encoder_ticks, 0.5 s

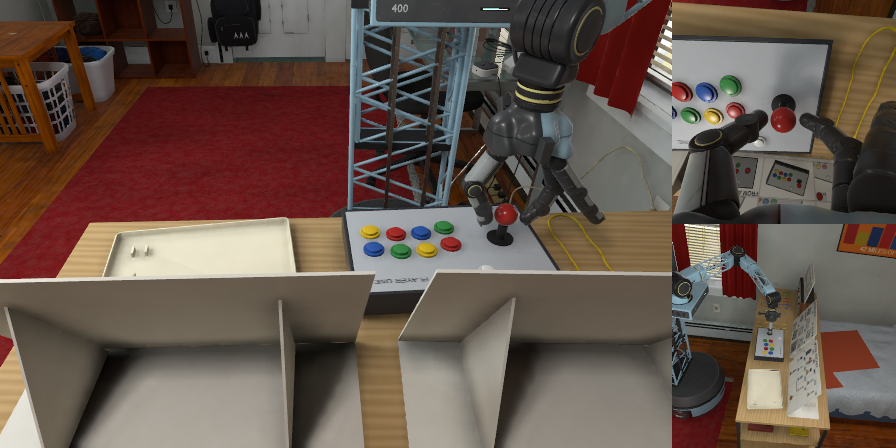R joints -58 82 -78 109 86 75 -144, 684 90 103, 0 -1 -100, -8 100 -1, 43, tips 0 -34 176, 30 122 159, 0 32 178, -30 122 159. Torso joints 583. Camera 1319 -152 537, -81 -3 -59, -4 100 0
1384,2979,1166,3284,3026,2904,413,43,0,-34,176,30,122,159,0,32,178,-30,122,159,583

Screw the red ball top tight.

1383,2981,1164,3284,3026,2907,452,14,0,-25,176,30,125,157,0,18,178,-30,124,157,584
